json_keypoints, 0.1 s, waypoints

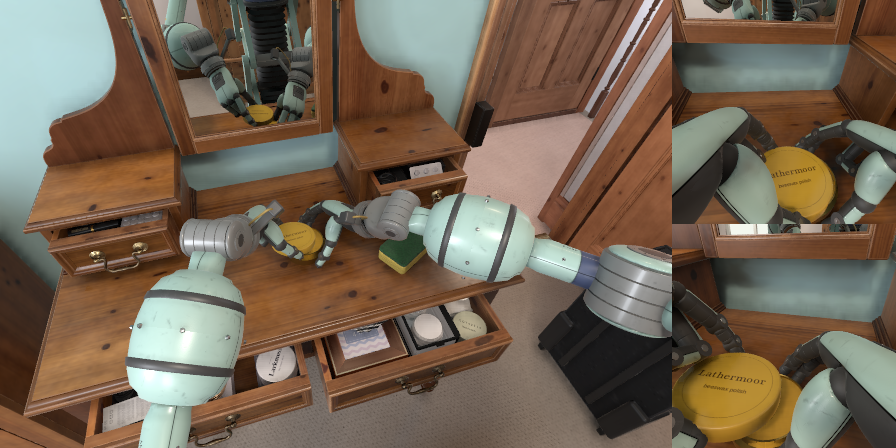R 706 96 779, 2 57 -82, 100 0 3, 86, tips 10 -4 124, 25 98 125, 7 94 125, -10 43 57. L 681 142 825, 1 -57 -82, -99 -15 9, 47, tips 16 -10 125, 13 -97 123, 6 -45 62, -10 -43 56. Camera 230 186 1350, 65 -19 -73, -28 -96 0
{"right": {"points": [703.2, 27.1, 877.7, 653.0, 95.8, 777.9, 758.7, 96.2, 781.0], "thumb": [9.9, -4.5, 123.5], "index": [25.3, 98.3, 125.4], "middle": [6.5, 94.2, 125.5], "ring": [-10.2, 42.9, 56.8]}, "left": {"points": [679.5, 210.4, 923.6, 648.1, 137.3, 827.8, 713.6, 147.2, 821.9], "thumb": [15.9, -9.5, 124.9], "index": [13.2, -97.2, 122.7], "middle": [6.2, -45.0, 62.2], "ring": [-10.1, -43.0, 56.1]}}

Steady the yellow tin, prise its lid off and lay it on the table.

{"right": {"points": [702.7, 25.8, 877.9, 648.4, 95.1, 778.0, 764.0, 95.2, 782.1], "thumb": [14.7, -13.1, 122.5], "index": [24.3, 105.3, 124.4], "middle": [6.6, 106.1, 125.5], "ring": [-10.2, 41.5, 63.8]}, "left": {"points": [653.6, 251.3, 916.0, 629.5, 178.8, 819.8, 681.3, 186.4, 815.4], "thumb": [17.4, -54.5, 112.9], "index": [21.7, -31.5, 107.0], "middle": [6.1, -44.1, 63.1], "ring": [-10.0, -42.2, 56.0]}}
